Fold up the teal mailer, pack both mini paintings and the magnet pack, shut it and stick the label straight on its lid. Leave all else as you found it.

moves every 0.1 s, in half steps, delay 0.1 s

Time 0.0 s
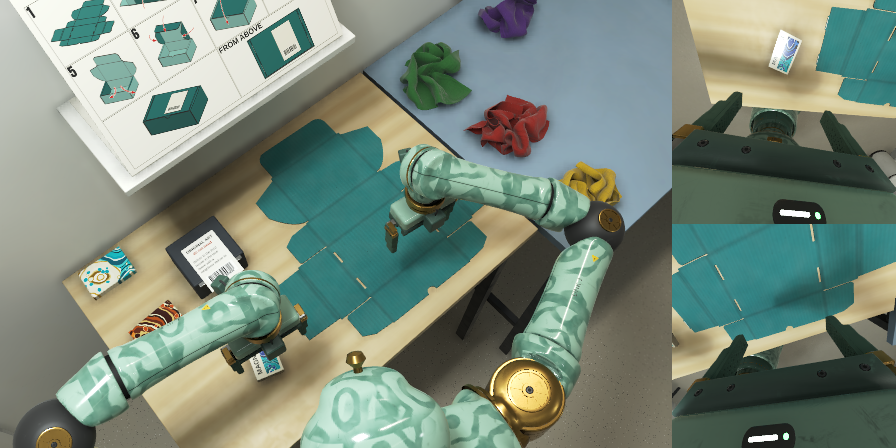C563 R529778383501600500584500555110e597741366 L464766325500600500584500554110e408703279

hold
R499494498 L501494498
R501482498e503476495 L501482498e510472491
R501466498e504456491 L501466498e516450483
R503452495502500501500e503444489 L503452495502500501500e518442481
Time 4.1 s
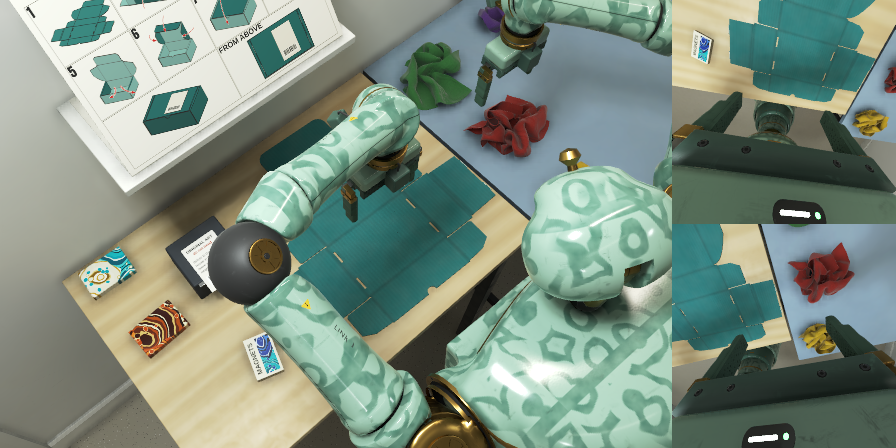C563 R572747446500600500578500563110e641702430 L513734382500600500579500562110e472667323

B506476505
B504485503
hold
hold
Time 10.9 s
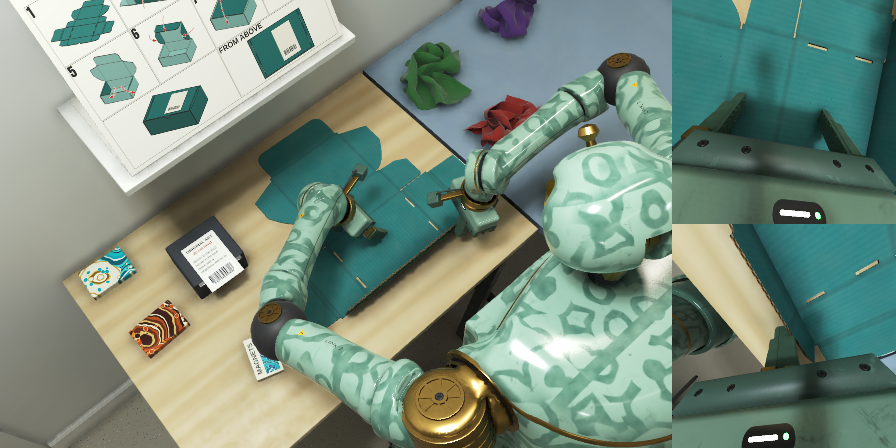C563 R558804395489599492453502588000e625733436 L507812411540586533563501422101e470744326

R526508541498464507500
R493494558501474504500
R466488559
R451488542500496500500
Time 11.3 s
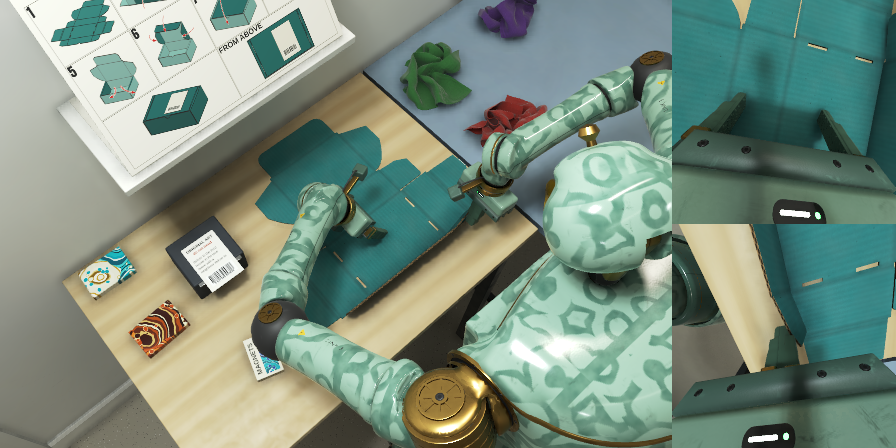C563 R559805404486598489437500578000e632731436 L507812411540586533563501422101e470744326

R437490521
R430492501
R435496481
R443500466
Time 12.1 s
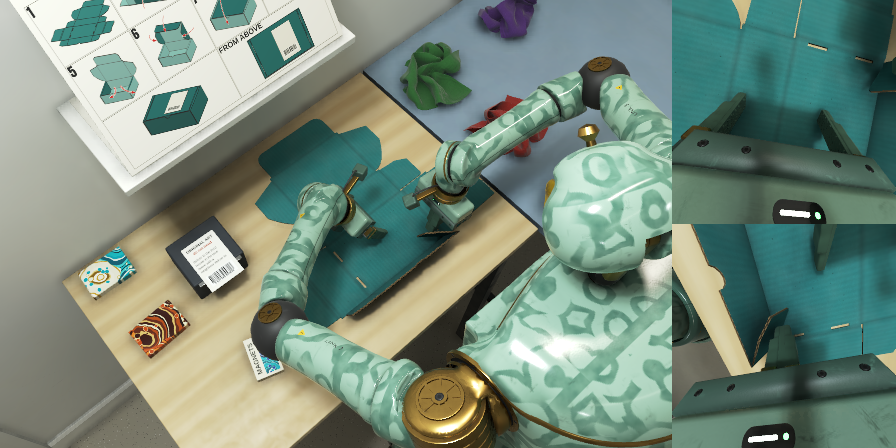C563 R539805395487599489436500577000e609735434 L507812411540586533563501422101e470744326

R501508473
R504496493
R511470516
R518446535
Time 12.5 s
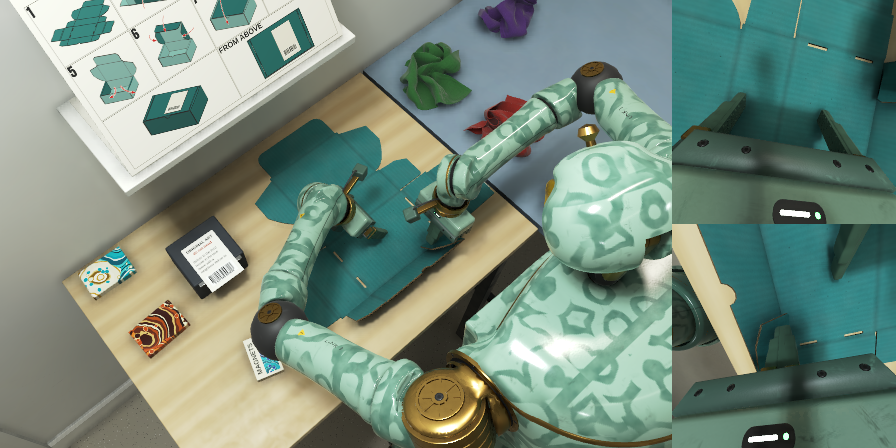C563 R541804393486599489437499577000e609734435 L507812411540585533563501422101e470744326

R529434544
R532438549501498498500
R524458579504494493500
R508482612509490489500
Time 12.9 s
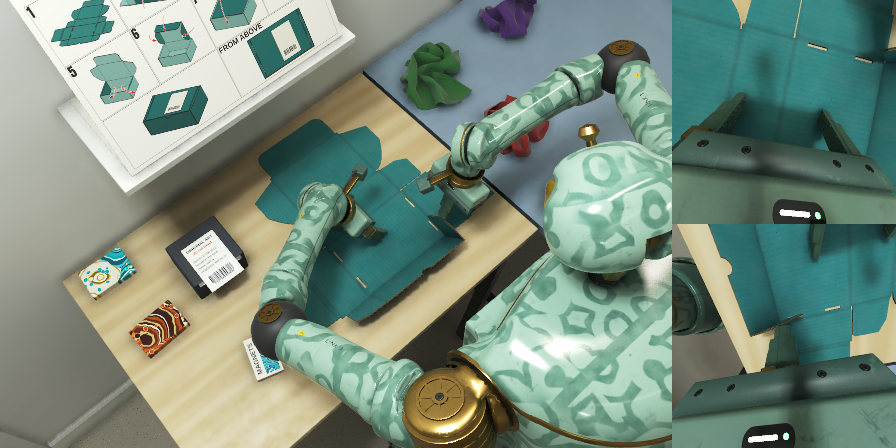C563 R546792402487599490436499577000e617726438 L507812411540586533563501422101e470744326

R491514627511490487500
R481540628509490487500
R474556625509490487500
R472566618511490489500
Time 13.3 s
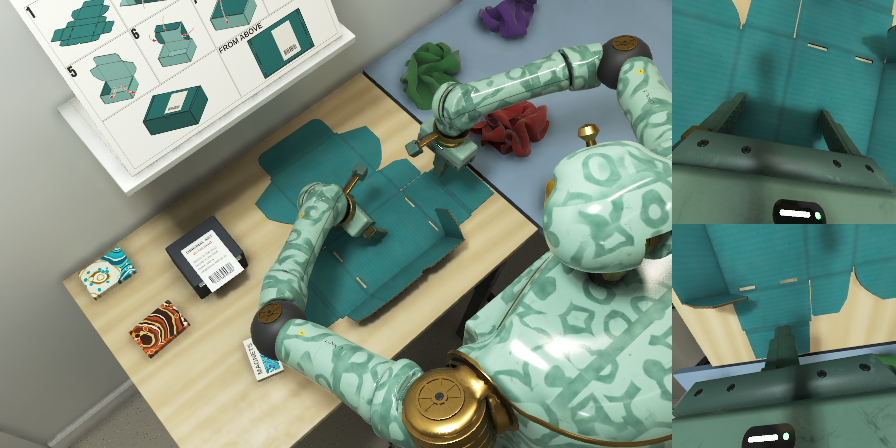C563 R543798432498600497429501571000e614725438 L507812411540586533563501422101e470744326

R474576588510492491500
R478582558507496494500
R487566526
R491540505504498499500
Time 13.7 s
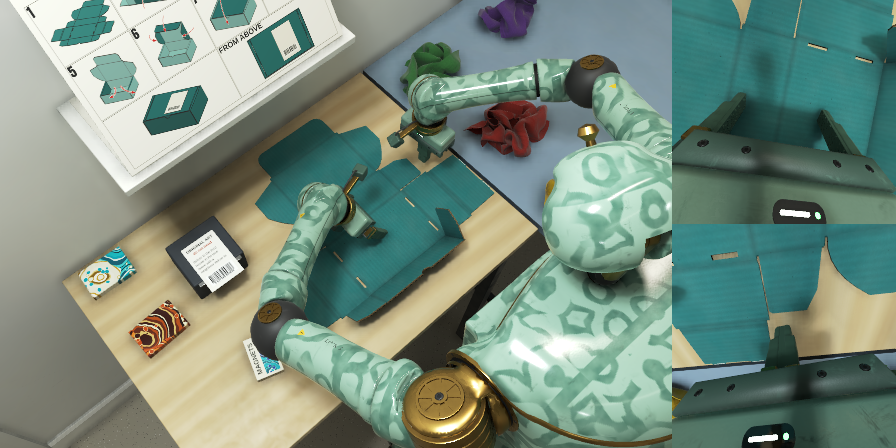C563 R538813445503600501427501568000e604734434 L507812411540586533563501422101e470744326

R484520488
R474510480
R477504484501500502500
hold
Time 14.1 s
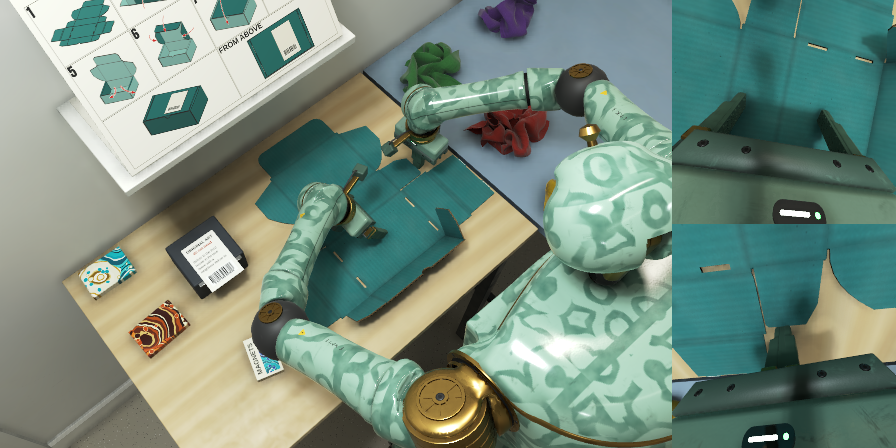C563 R536815443503600503426500568000e601735432 L506812411540586533563501422101e470744326

R490504492
hold
R488504495502500506500 L504528493
R484502500518498522500 L505528496
R478498504533500539500 L506528498
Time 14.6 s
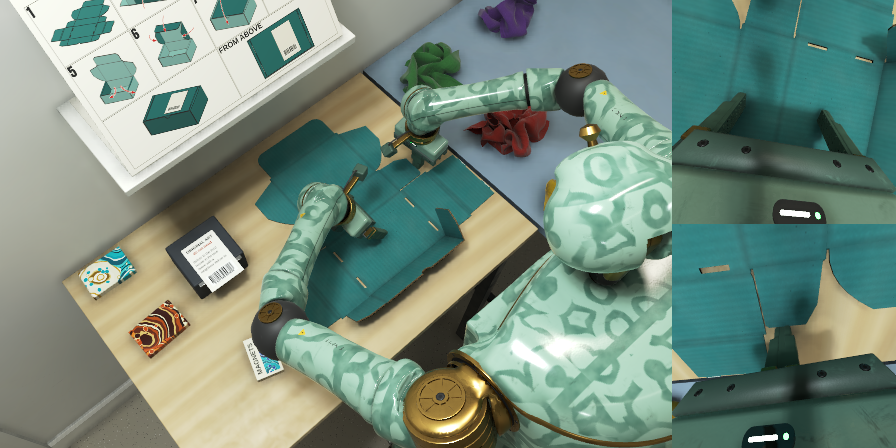C563 R536815443501600506426497568000e604735433 L506812411539586533563501423101e470744326

R479496499525528532500 L506528500
R484492494507556519500
R485482490495550514500
R482472488491528513500 L506526498498504501500
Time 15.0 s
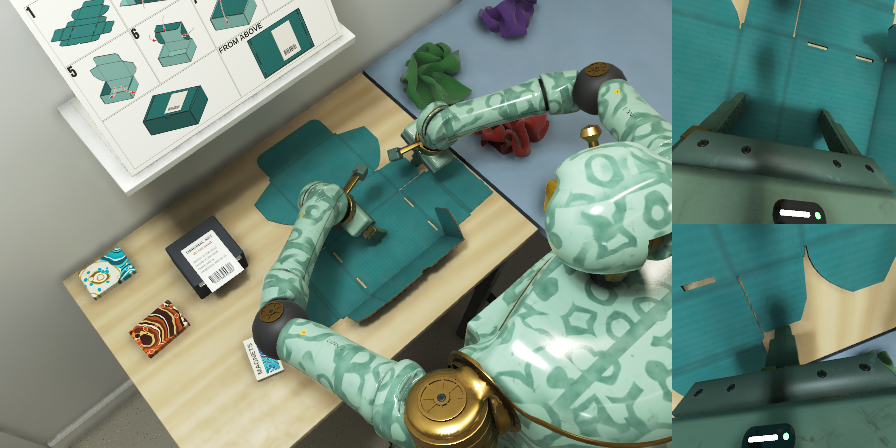C563 R535814444488597523443474578000e609736434 L506812411539586533564501423101e470743326

R479468483486520516500
R474466480478520517500
R466468476460506505500
R457470470444486493500
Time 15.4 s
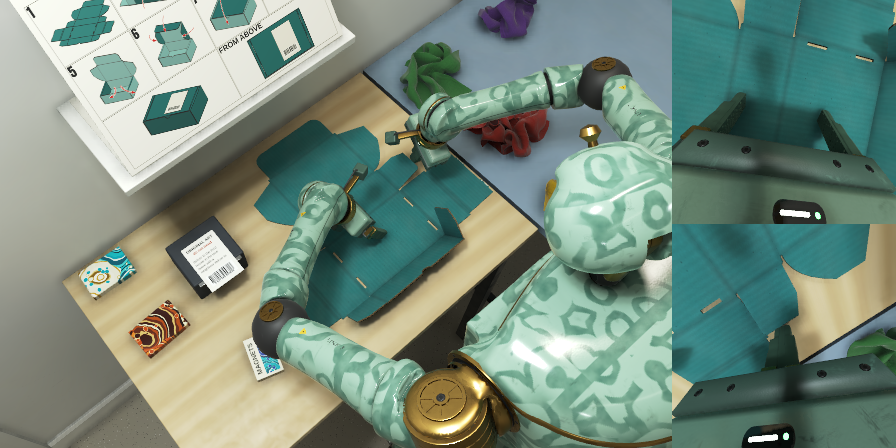C563 R532806441484598514462481591000e610733435 L506812411539586532563501423101e471743326

R444480461459470495500
R438494455485466504500
R442512454496468509500
R445528457499472511500
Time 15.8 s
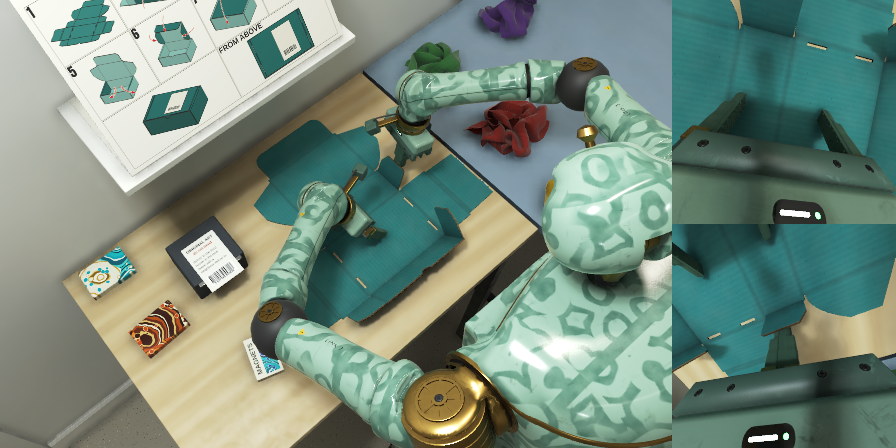C563 R521802433487598489444501583000e598734432 L506812411539586532563500423101e470743326

R456546467500484506500
R466554476e464524475
R482540486
R490518492499500502500
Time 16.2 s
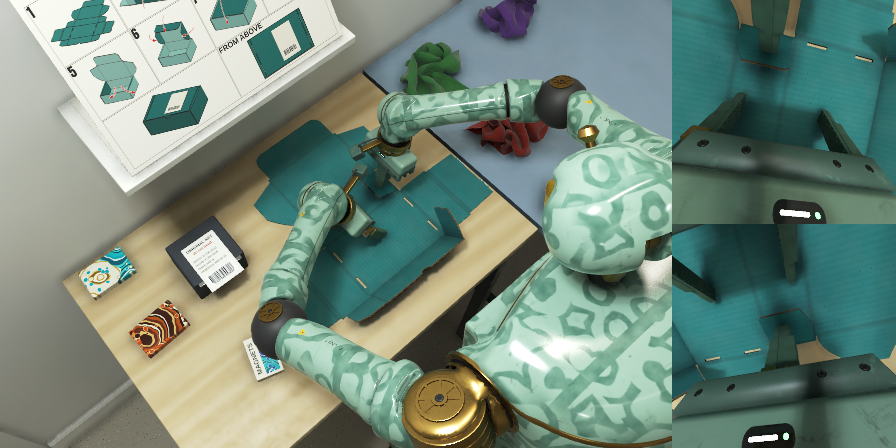C563 R512811426484598487435500576000e591739427 L506812411539586532563500423101e471743326

R491496490493500506500
R487482477491500511510
R486478450489500513500
R489482430489500513527 L505522496
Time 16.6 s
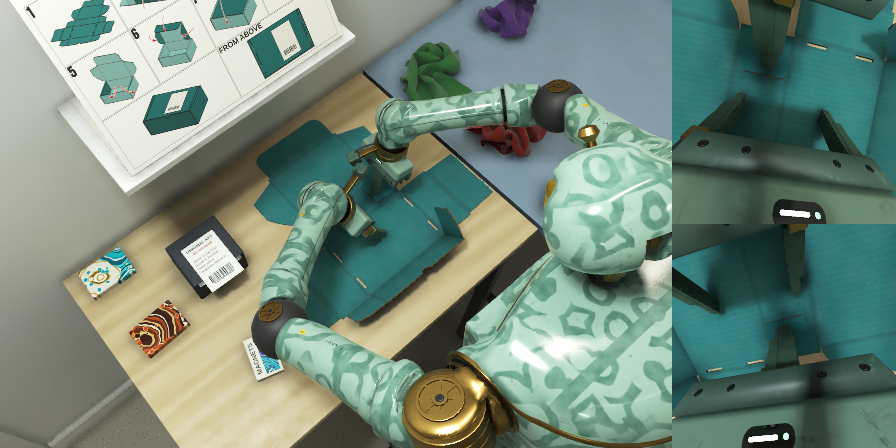C563 R511810422480597484435500576009e592739427 L506812411539586532563500423101e471743326

R492492448492500508500 L494502487
R497502480495500504525 L486478471496504501473e473476478
R499508496 L488456441493502504500
R501510498500500500519 L499442413490500509460
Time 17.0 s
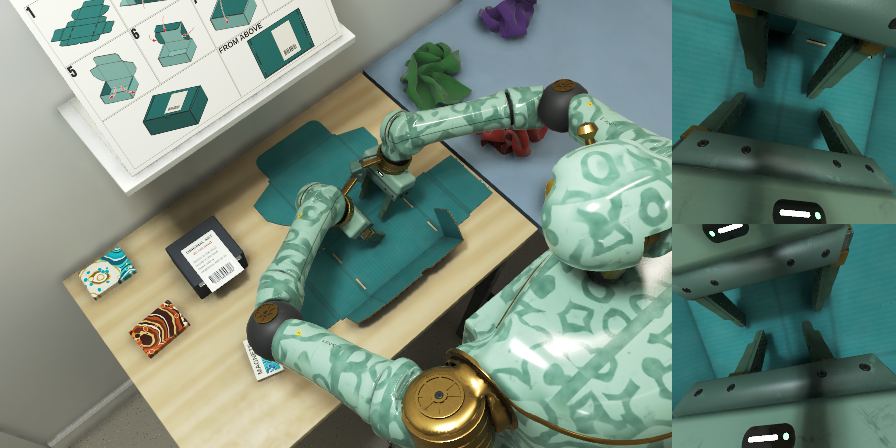C563 R509808413474594478435500576061e595741428 L504809407539587530562500422087e465739322

R501518498 L508446394487500512474
R500524500 L513454387484502511460
R500524500 L515464382484502511500
R499518498 L519470379487500512479
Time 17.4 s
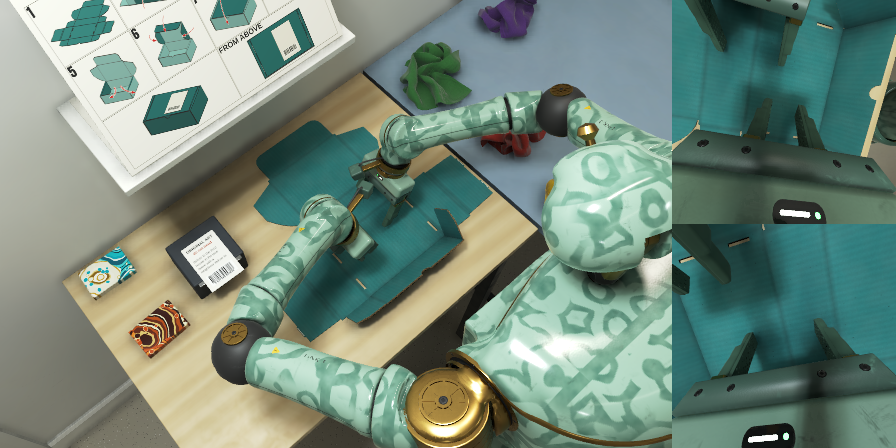C563 R509812412474594478435500576080e594743426 L506798385531592523563498422021e456729309

R501514498 L522482376487500514500
R501516498 L522496376488500516500
R501518498 L519508381488500516500
L518522391490500515500
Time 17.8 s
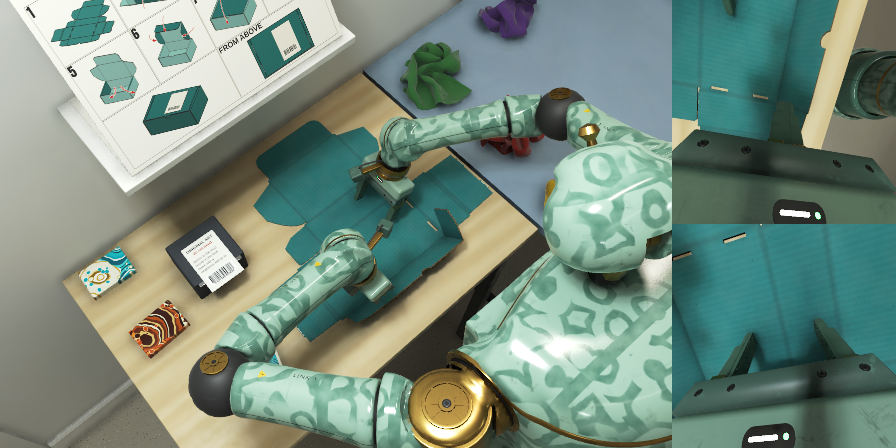C563 R509813412474594478435500576080e594744426 L510795362522596516563499423000e453725300

L511554426492500510500
L503576464496500507500
L499556488
L499520496
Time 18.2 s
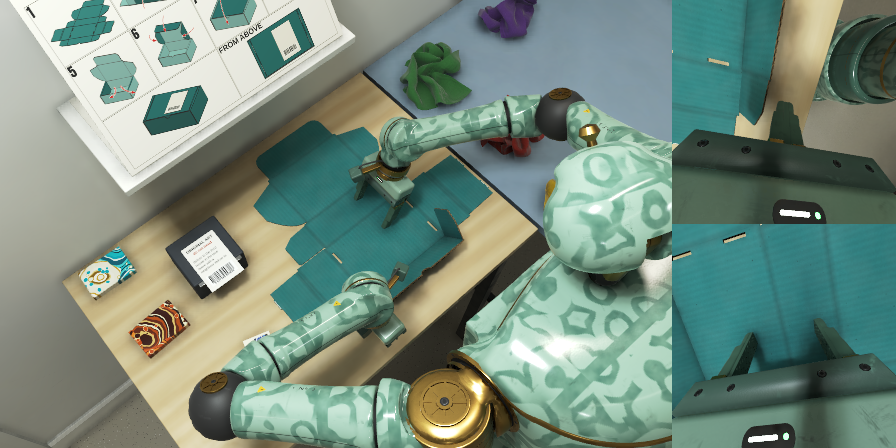C563 R509813412474594478435500576080e594744426 L512807346513598511564500423000e453732294

hold
hold
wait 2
L499500502
L497500503
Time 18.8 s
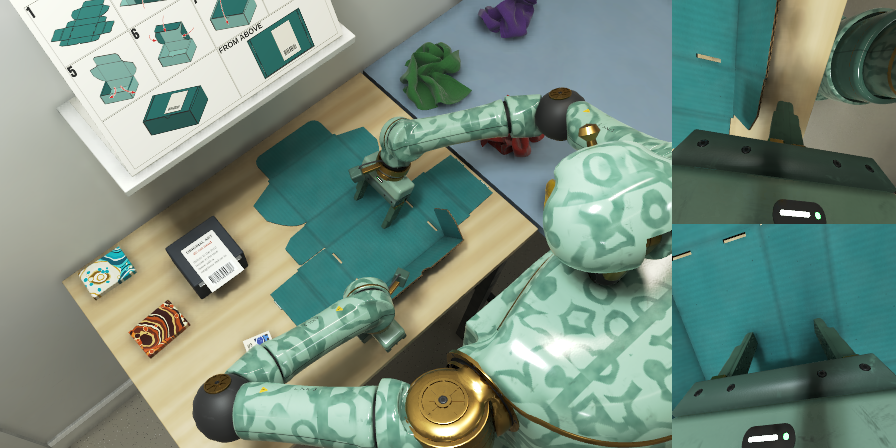C563 R509813412474594478435500576080e594744426 L512808346513598511564500423000e453732294

hold
hold
hold
L458484534
R501520498 L418470564500496500500
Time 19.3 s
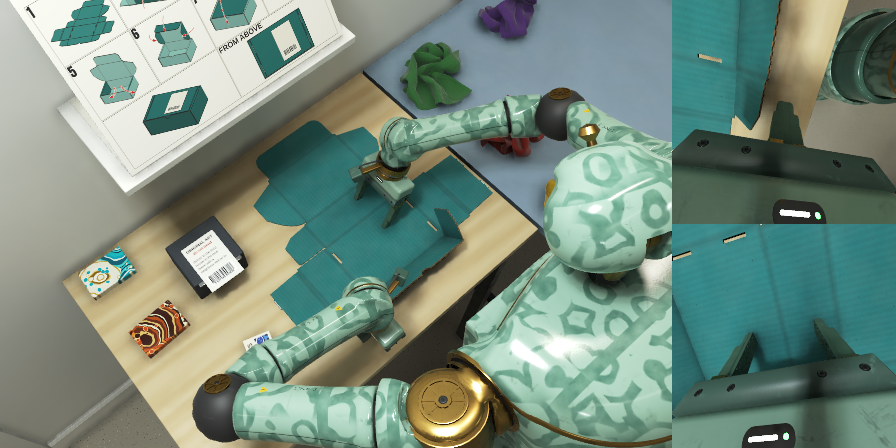C563 R509813412474594478435500576080e594744426 L511808347513598511563500423000e453730294

L428466570
L459474563
L493478564
L514482567
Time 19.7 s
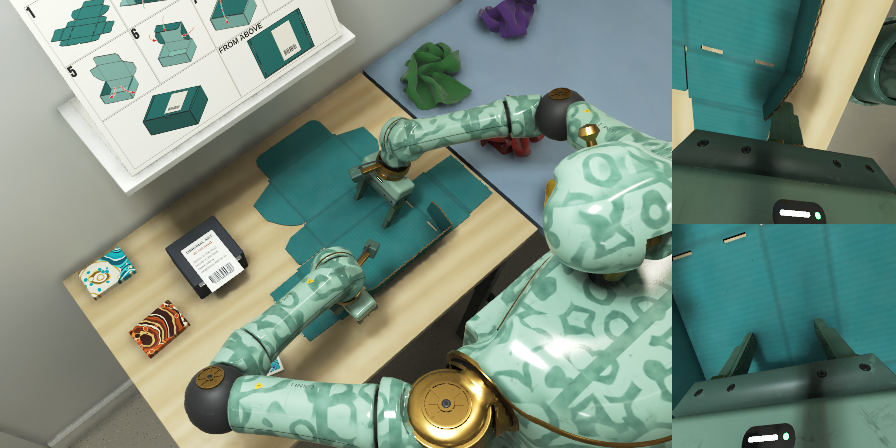C563 R509813412474594478435500576080e594744426 L499802361513598511565500424000e452725300

L533490559
L544500548e520500565
L553512533
L554520523
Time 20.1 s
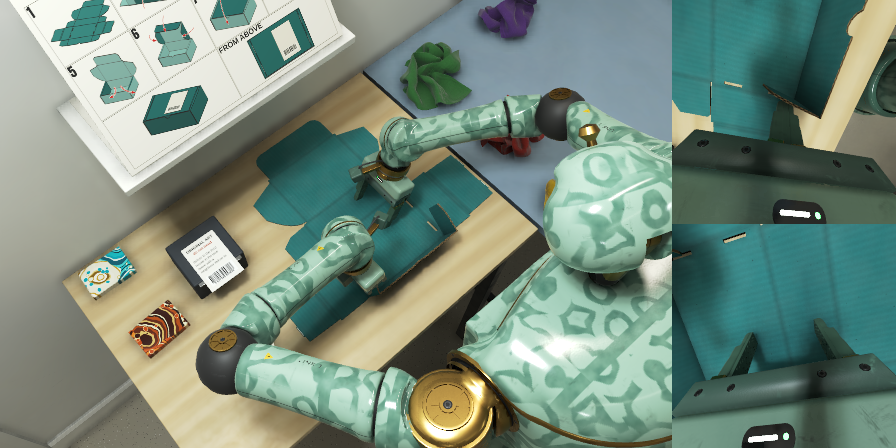C563 R509813412474594478435500576080e594744426 L507800372513599511565500424000e457725314

L550524507
L542524495
L525514493
L507498494
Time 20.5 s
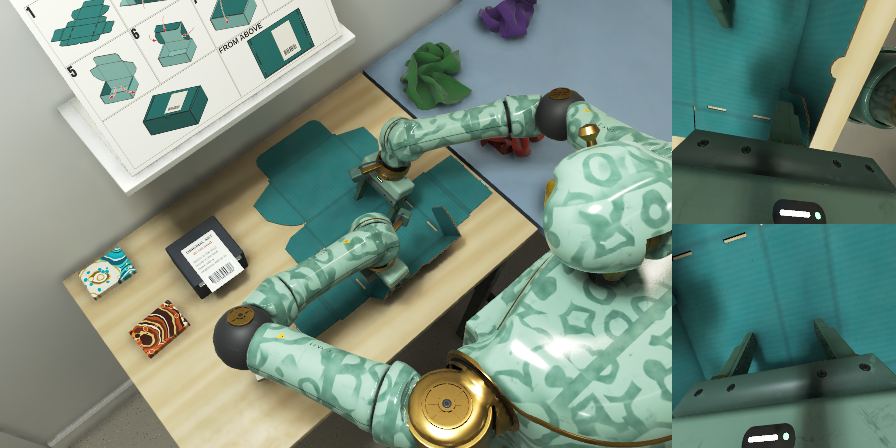C563 R509813412473594478435500576080e594744426 L516805373513599511565500424000e460729319

L487470489
L472448483
L467440472
L464444466498502501500
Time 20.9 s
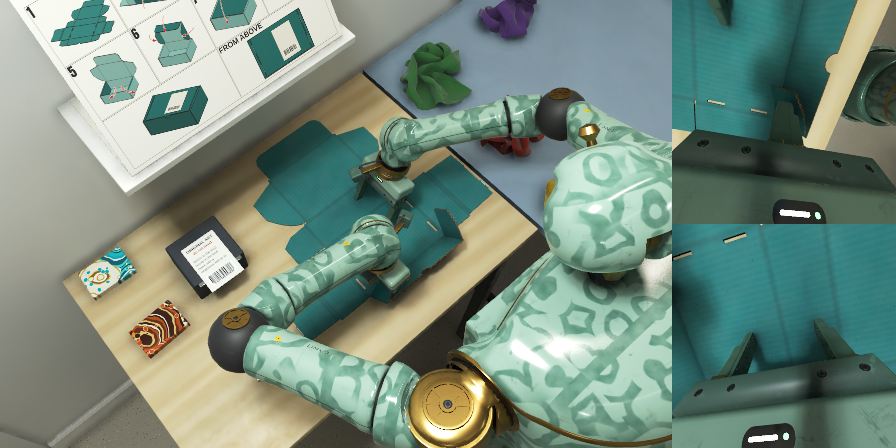C563 R509813412473594478435500576080e594744426 L513797370513598512565501424000e456723313

L438452478495504504500
L410464496492506508500
L393492519491508511500
L388520539491510511500
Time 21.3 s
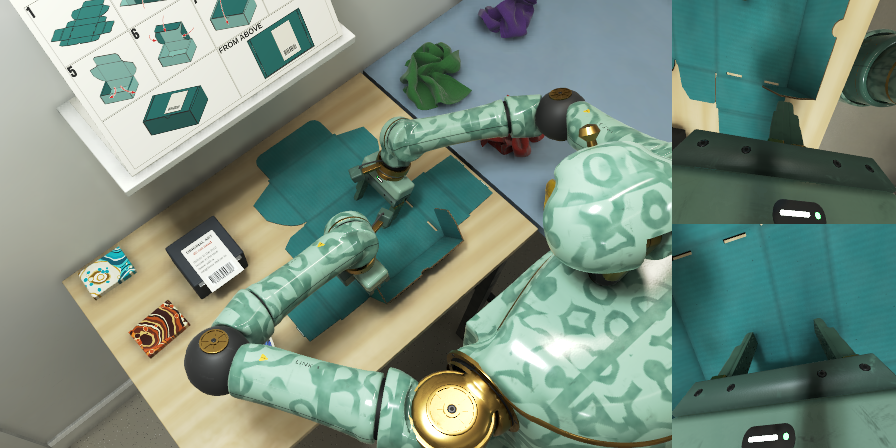C563 R509813412473594478435500576080e594744426 L501788366510599509563501422000e452716306

L390540551492510510500
L395548556492508510500
L397556557492508510500
L404560557492508510500
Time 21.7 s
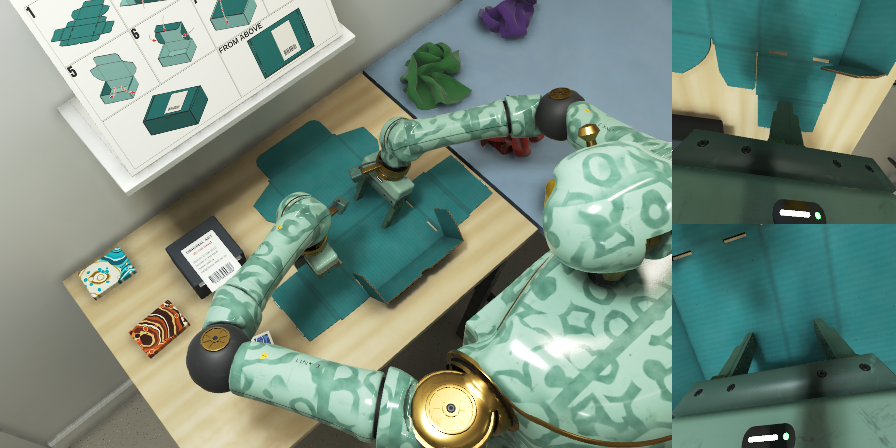C563 R509813412474594478435500576080e594744426 L478795375504600502557500418000e454719309

L428570549496506509500
L458572534498504507500
L480560518
L498538509
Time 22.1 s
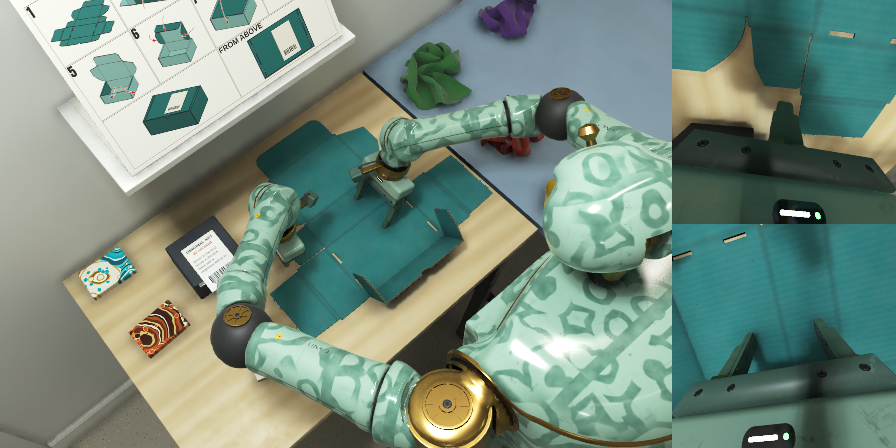C563 R509813412474594478435500576080e594744426 L462810385498600497553498415000e461729320

L514520515
L525508522
L519502518
hold
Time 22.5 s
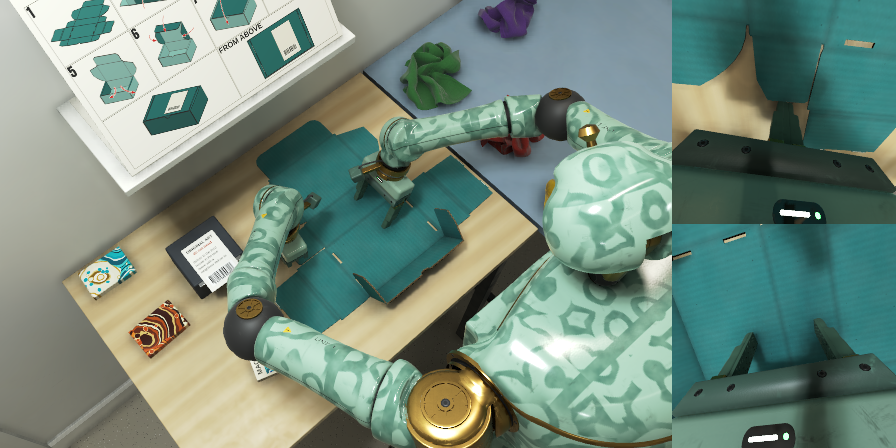C563 R509813412474594478435500576080e594744426 L464814387497600497554499416000e463731323

hold
R501522496 L509502510526502513500
L509498512547498527500
R503524495 L512496507539470520500
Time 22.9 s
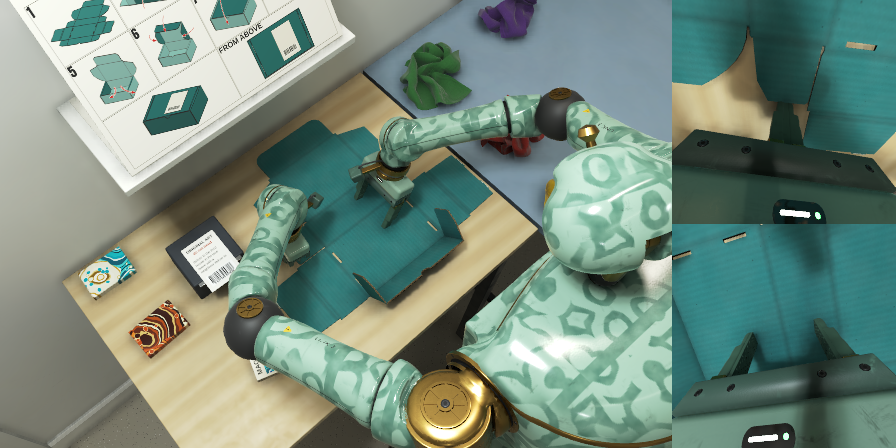C563 R509813413474594478436500577080e594744426 L464814388491600503553507416000e461730321

L516492504519444503500e497494497
L516482506510452491500
L519470509511472487500
L522468513512480482500
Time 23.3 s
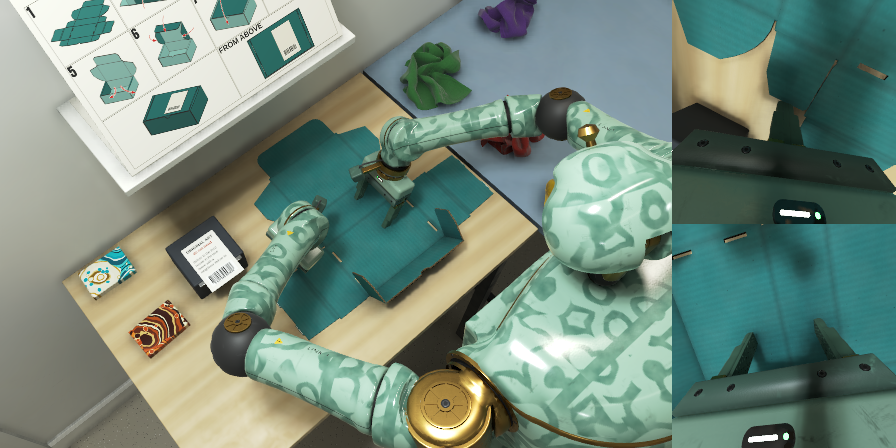C563 R509813413474594478436500577080e594744426 L465811388478596516573527437000e458729316

L526468518510482475500
L532468526495496460500
L537468536481512447500
L548478547487528460500
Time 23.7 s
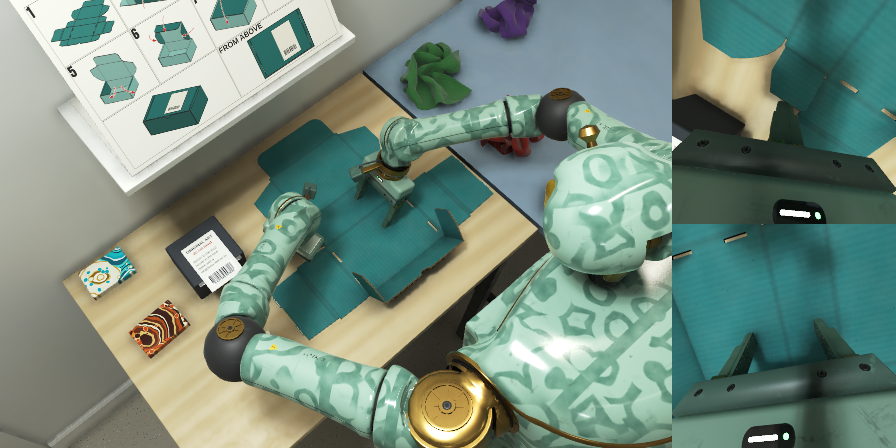C563 R509813413474594478436500577080e594744426 L469803391499599515583510445000e458726317

L556492553500534484500
L559510550507532496500
L556526547510528497500
L544544538508516498500
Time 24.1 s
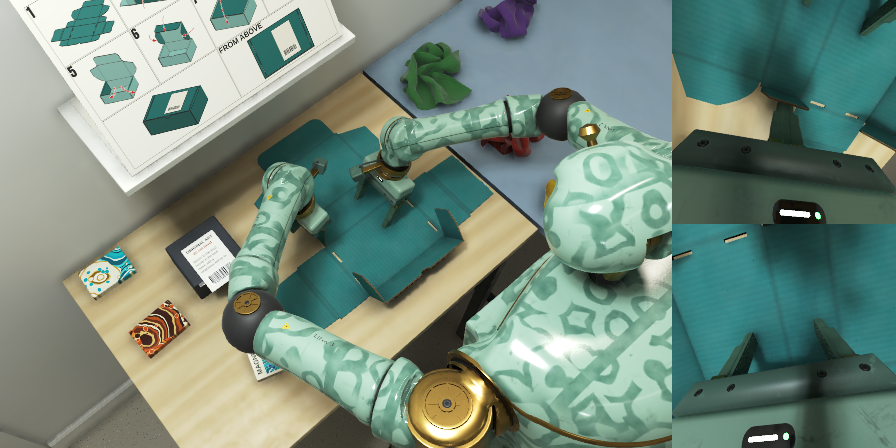C563 R509813413473594478436500577080e594744426 L481803401515598512568499427000e465730327

L530554527504506499500
L517540516
L508514508
L506482507499498502500
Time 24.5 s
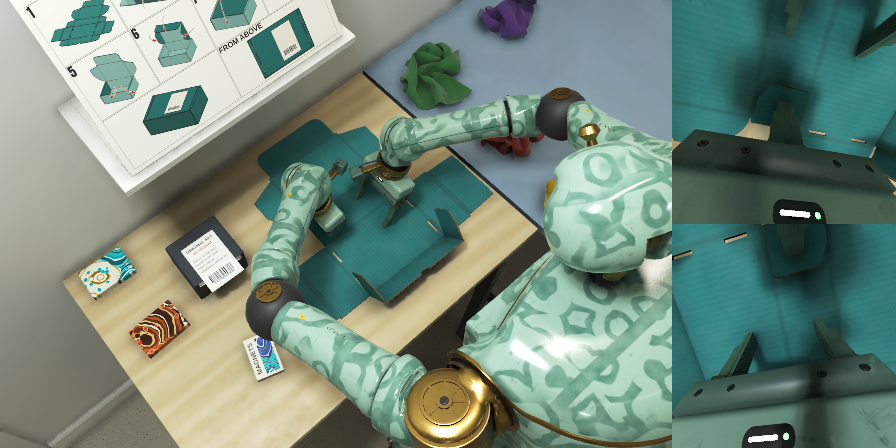C563 R509813413473594478436500577080e594744426 L487811406516598513564500423000e470735331

L506454507495500505540
L501426504491500511500e492444517
R503520495 L493412496485500512540e493432519
R503506495 L478430479471500506540e504444524
